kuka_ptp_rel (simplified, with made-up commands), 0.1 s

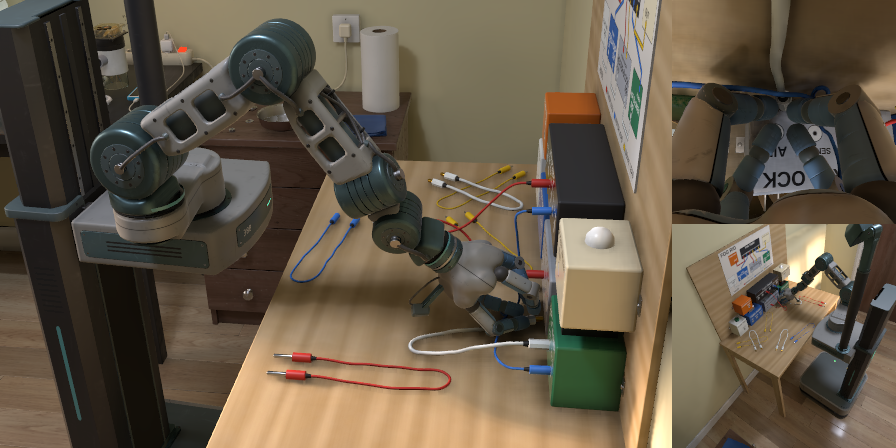R joints 82 -81 49 104 -18 -18 -66, 647 -82 811, 70 27 -66, 18 83 53, 19, tips 0 -21 155, 17 0 154, 0 17 154, -17 0 154. Torso joints 560. Base. Camera 676 -1212 1551, -24 85 -47, 97 25 -5

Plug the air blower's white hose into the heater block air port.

PTP_REL {A1 -0.15, A2 0.13, A3 0.49, A4 -0.20, A5 -0.01, A6 -0.26, A7 -0.07}
GRIP(29.2)
SET_thumb({thumb_x 0.0, thumb_y 2.4, thumb_z 0.0})
SET_index({index_x -2.9, index_y 0.0, index_z -0.1})
SET_middle({middle_x 0.0, middle_y -3.1, middle_z -0.1})
SET_ring({ring_x 2.6, ring_y 0.0, ring_z -0.1})
